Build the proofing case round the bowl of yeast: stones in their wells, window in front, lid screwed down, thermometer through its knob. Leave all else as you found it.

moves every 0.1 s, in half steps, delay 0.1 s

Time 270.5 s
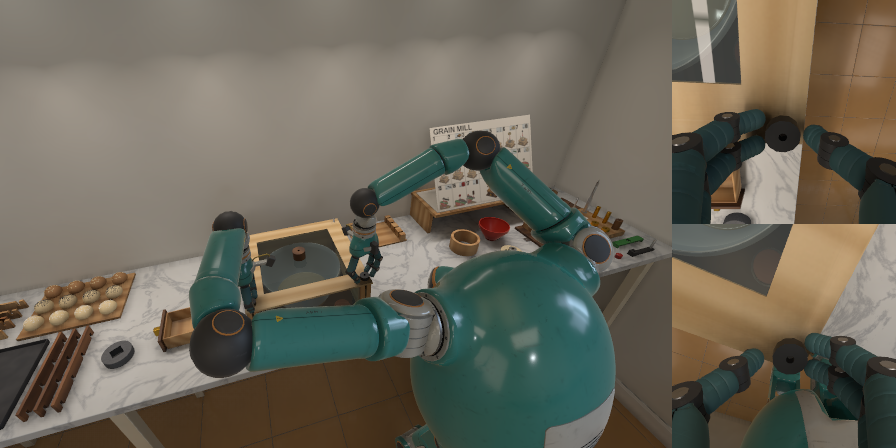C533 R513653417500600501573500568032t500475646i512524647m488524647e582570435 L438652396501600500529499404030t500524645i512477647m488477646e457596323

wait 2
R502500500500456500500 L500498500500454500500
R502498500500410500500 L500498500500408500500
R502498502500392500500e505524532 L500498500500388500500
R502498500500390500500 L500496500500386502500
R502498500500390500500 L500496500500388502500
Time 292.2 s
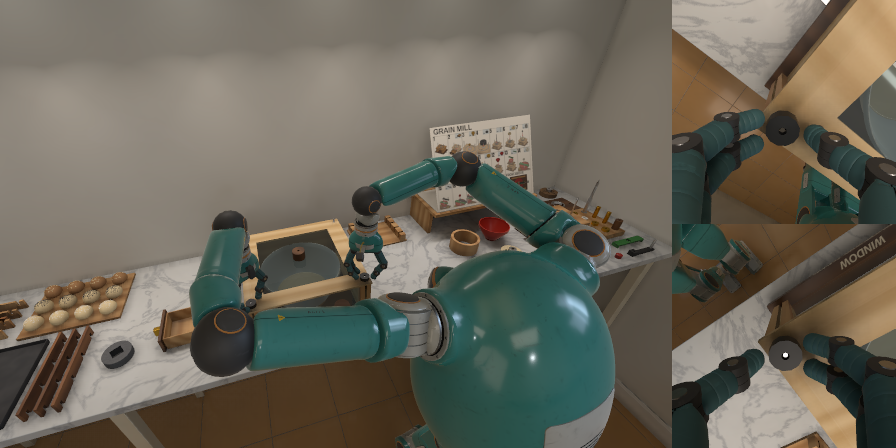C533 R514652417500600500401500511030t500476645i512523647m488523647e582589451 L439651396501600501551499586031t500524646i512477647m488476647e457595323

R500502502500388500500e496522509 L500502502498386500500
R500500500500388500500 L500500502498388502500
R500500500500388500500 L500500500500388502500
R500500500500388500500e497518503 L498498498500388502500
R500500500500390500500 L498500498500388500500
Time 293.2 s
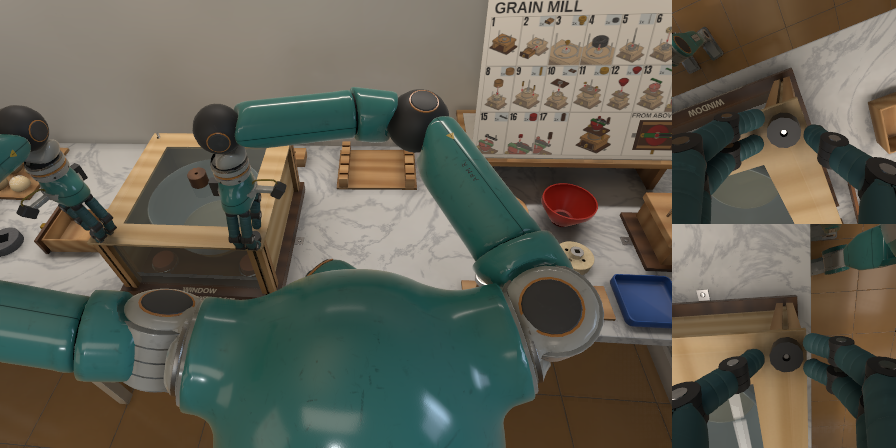C550 R449653373501600500500500400030t500476645i512523647m488523647e523601381 L370653382500600500408500539031t500524646i512477647m488476647e360595307

R498502500500390500500 L500502498500388502500
R498502500500388500500 L500502500500388500500
R500502500500388500500t500503500i500496500m500495499e498512502 L500502498500386500500t500495500i500505500m500505500
R500502498500388500500t500504500i500495500m500494499 L500500500500386500500t500494500i500506500m500506500
R500500498500396500500i500495500m500494500 L500500500500394500500t500494500m500506500
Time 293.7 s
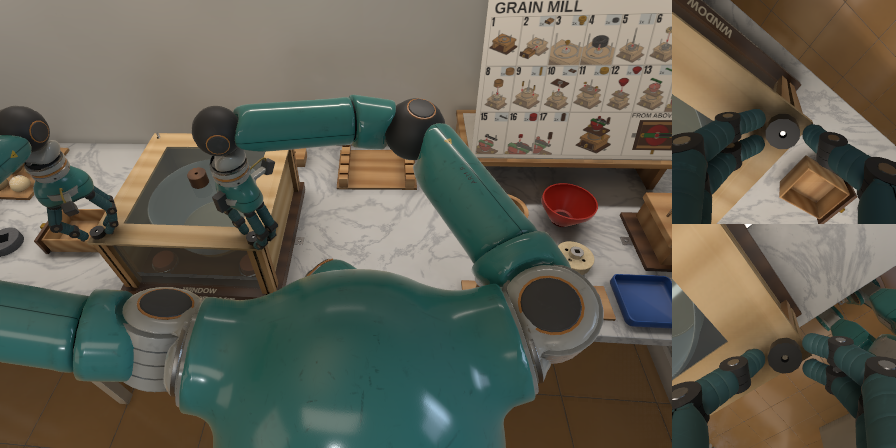C550 R449653373500600501586500449027t500477645i512522647m488521647e523605382 L370653381500600500420500440027t500522646i512479647m488478647e360596307

R500502498500434500500t500504500i500495500m500495500 L500502500500434500500t500494500i500506500m500506500
Rt500499500i500495500m500501500 L500500500500476500500t500498499i500501499m500502499
Rt500500501i500499500m500499500 Lt500494497i500504498m500505498
Rt500505499i500497499m500496499 Lt500489495i500508497m500509496
R500500502500508500500t500511496i500494497m500492497 L500500500500506500500t500483493i500513496m500513495
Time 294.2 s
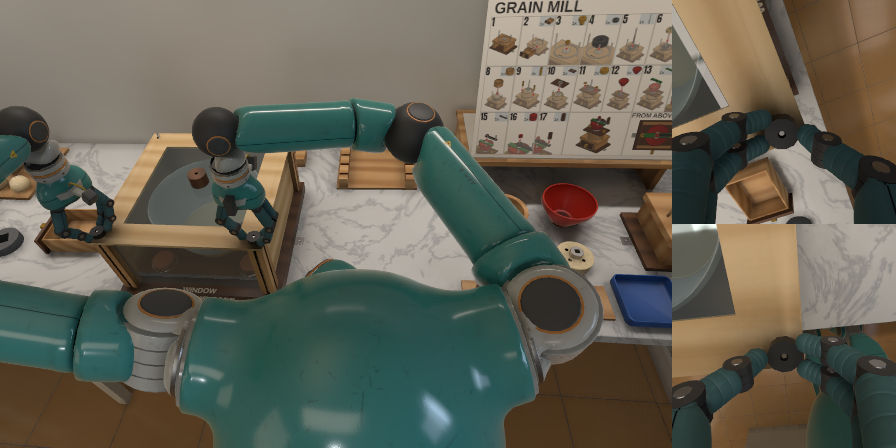C550 R448654372500600501599500486022t500478646i512517647m488518647e522607382 L370653381501600499449500414019t500519645i512483646m488482647e360595307

R500500502500546500500t500514494i500490496m500489496e502490500 L500500500500540500500t500475488i500520492m500520492
R500500502500586500500t500517493i500487495m500486495 L500500500500576500500t500470483i500524489m500524489
R502498502500606500500t500520491i500485494m500484494 L500500500500594500500t500470483m500524489
R500498500500612500500t500521490i500484493m500483493e502486498 L500498502500596500500m500525489
R500498500500612500500t500523490i500483493m500482493 L502498502500596500500i500524489
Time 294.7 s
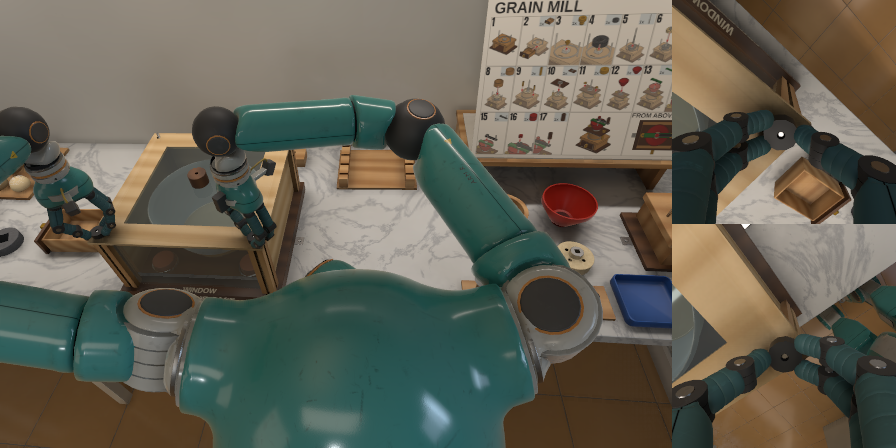C550 R449654373501600500572500430017t500481645i512516646m488515646e523605382 L370653381500600500412500453016t500517644i512484646m488483646e360595307

R502498500500610500500i500482493 L502500502500596498500
R502498500500610500500t500523489e504482497 L502500502500596498500
R502498500500612500500t500524489i500481492m500481492 L502498502500598500500
R502498500500612500500t500524488 L502498500500598500500
R502498500500612500500t500525488i500480492m500480492e503482495 L502498500500596500500
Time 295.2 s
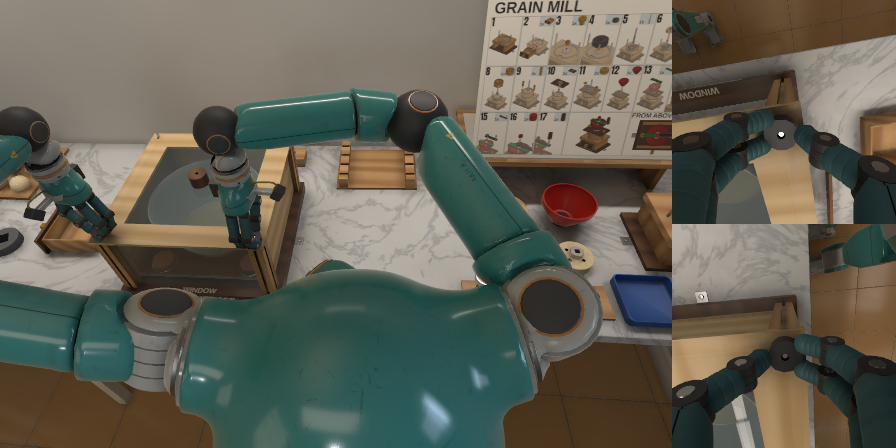C550 R449654373500600500477500403017t500482645i512516646m488515646e523601381 L370653382500600500408500540016t500517644i512484646m488483646e360596307

R502498500500612500500i500480491m500480491 L502498500500596500500
R502498498500604500500t500526487i500479491 L502500500500594500500
R502498498500566500500m500479491 L502500500500580498500
Rt500527486i500478490 L502498498500564498500
Rt500528485i500477489m500477489 L504498497500558500500
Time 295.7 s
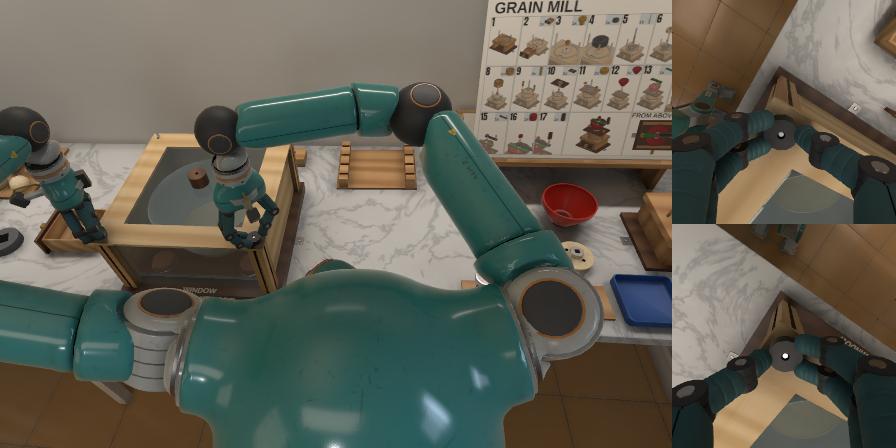C550 R449654373500600500414500449017t500482645i512516646m488515646e524598381 L370653382501600500465500594016t500517644i512484646m488483646e360595307

Rt500529484i500476489 L504498497500556500500
R502498500500500500500 L504498497500556500500
L504498497500556500500
L501498496500556500500
L501500496498556500500
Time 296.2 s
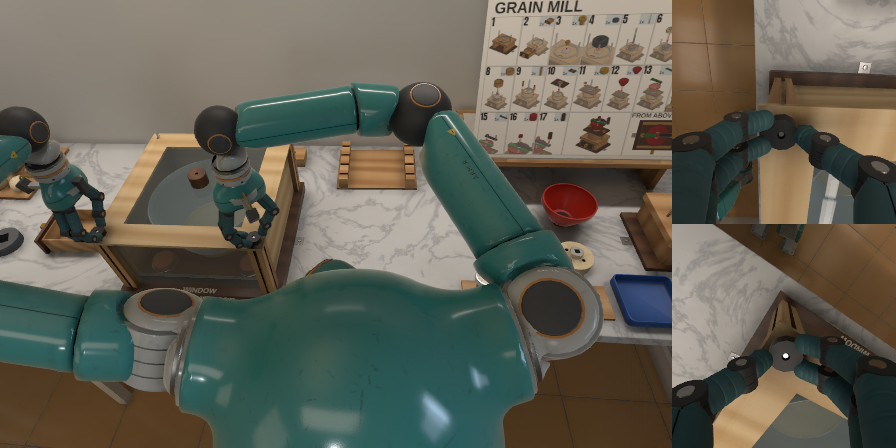C550 R449654373500600500414500449016t500483644i512516646m488515646e524597381 L370653382500600501516499599016t500517644i512484646m488483646e360595307

L503500495498554500500
L503498495500554498500
L501498496500556498500
L501500496498556500500
L503498495498556500500e496508501
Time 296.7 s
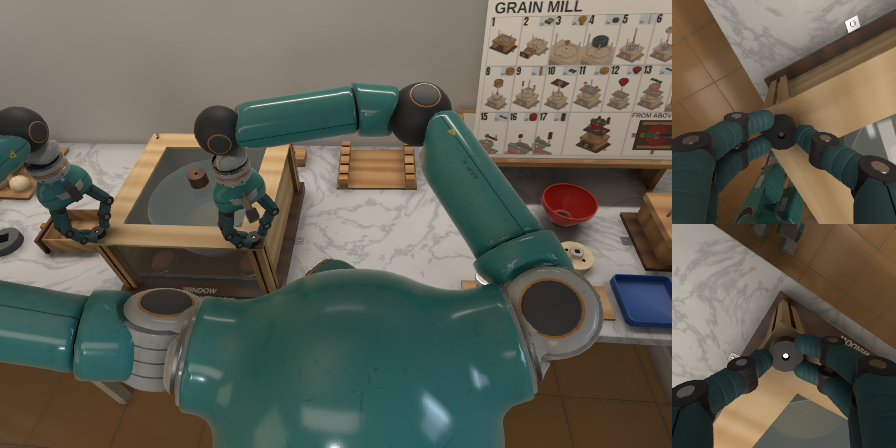C550 R449654373500600500414500449016t500483644i512516646m488515646e524598381 L371653382501600501562499578016t500517644i512484646m488483646e360595307

L501498496500556500500
L501498496500556500500
L501500494500556500500
L501500496498556500500
L501498496498554500500
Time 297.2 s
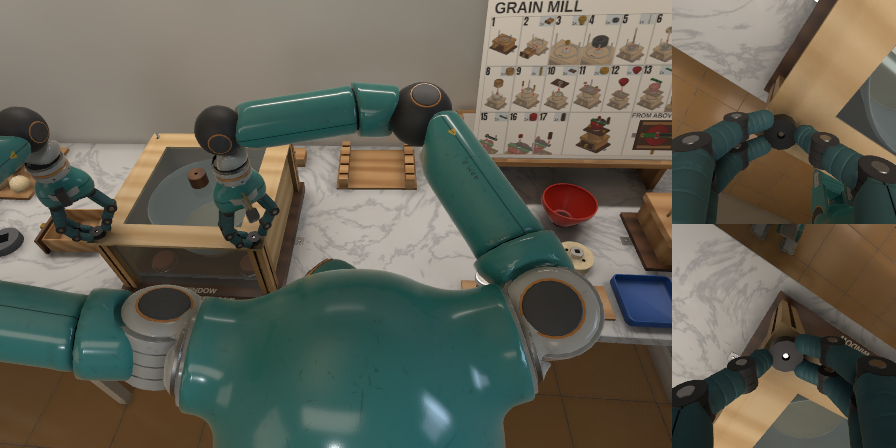C550 R449654373500600500414500449016t500483644i512516646m488515646e524597380 L371653382501600501593498537016t500517644i512484646m488483646e360596307

L501498496500540500500
L501498496500528500500
L499500496500522500500
L499500496498520500500
L500500498500500500500
